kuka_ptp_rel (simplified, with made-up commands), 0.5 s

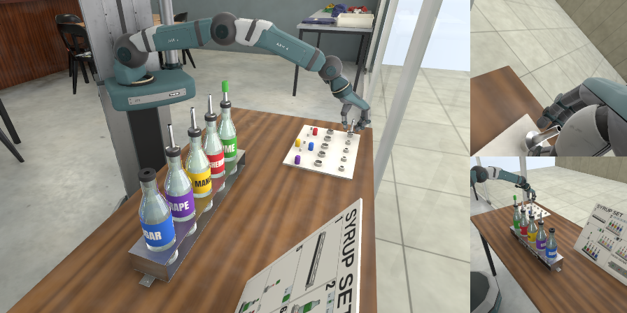R joints -52 71 43 29 0, 529 631 51, 0 0 -100, 61 79 0, 23, tips 15 28 124, 24 66 125, 6 66 125. Torso joints 549. Base. Camera 1135 -167 506, -74 40 -54, 47 88 -1

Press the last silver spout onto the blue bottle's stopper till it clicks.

GRIP(5.4)
SET_thumb({thumb_x 0.1, thumb_y 9.3, thumb_z 0.0})
SET_index({index_x 0.1, index_y -9.4, index_z 0.1})
SET_middle({middle_x 0.0, middle_y -9.5, middle_z -0.1})
